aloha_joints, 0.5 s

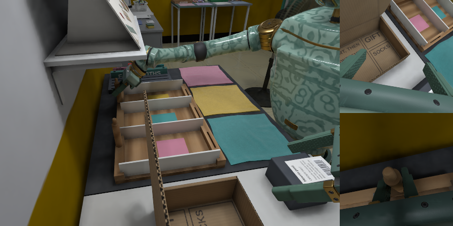R joints 78 43 -51 74 56 -74 62, 763 -400 93, 72 -19 -67, -26 -97 0, 21. L joints 72 40 -11 94 130 -130 21, 601 274 242, 35 -61 -71, -87 -50 1, 110. Torso joints 189. Base. Camera 885 407 522, -35 -75 -57, -91 42 -1
[1.263, 0.693, -0.191, 1.635, 2.266, -2.264, 0.370, 1.00, 1.354, 0.758, -0.896, 1.297, 0.981, -1.291, 1.078, 0.19, 0.189, 0.000, 0.000, 0.000]

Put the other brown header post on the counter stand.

[1.264, 0.692, -0.191, 1.634, 2.265, -2.264, 0.370, 1.00, 1.343, 0.756, -0.898, 1.292, 0.965, -1.271, 1.077, 0.00, 0.189, 0.000, 0.000, 0.000]
